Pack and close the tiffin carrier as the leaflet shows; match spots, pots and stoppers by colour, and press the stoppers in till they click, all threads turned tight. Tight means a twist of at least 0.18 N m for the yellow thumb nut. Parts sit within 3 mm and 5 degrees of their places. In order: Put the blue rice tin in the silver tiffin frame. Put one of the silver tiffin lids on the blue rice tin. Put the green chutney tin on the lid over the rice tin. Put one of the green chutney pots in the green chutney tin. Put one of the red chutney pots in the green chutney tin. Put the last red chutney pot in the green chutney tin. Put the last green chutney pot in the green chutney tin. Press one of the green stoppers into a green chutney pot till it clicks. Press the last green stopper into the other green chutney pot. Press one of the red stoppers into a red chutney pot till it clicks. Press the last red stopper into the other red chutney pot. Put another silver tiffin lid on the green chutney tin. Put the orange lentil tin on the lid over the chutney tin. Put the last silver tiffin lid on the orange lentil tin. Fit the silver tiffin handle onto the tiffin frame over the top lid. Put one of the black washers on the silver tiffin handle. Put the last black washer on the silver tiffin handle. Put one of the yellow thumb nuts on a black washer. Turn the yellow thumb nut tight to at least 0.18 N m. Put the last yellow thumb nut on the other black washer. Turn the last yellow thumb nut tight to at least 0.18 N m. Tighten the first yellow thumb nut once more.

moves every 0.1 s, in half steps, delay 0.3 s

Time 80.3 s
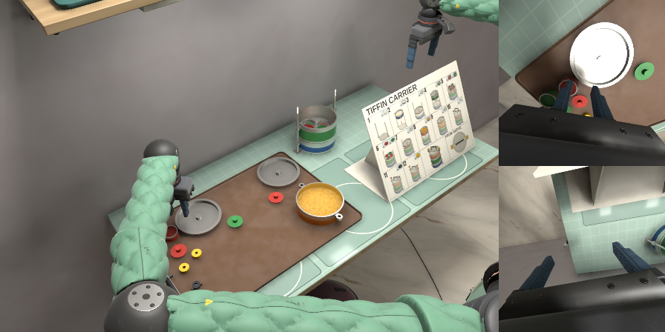C542 R633679571500600500422500438110e746645517 L437716447501600501598500480035e456637323

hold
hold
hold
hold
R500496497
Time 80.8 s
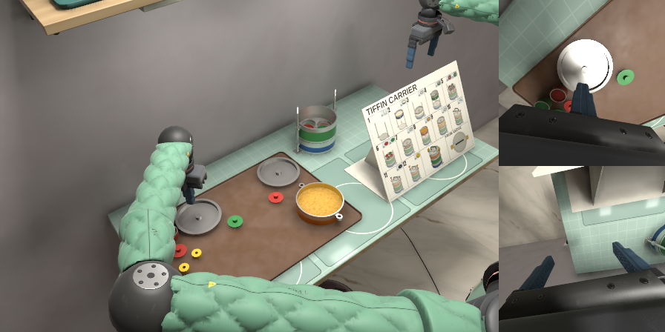C542 R633679571500600500422500438110e746645517 L443714453501600501597500475000e456635328

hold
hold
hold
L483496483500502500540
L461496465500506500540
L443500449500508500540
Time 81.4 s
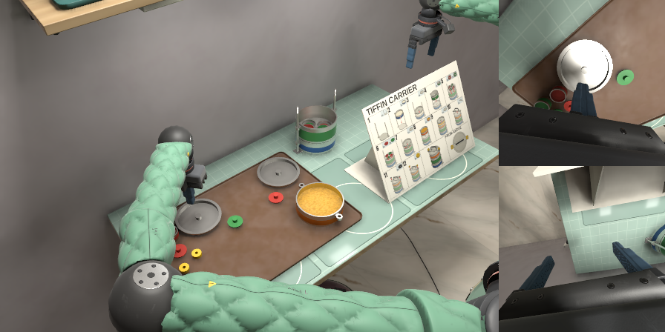C542 R633679571500600500422500438110e746645517 L444714453501600501597500475000e456635328

L436506442500510500540
L445520450500508500522e497518480
L458532462499506502500e497516493
L480530480e498512506
R501498498 L493524493
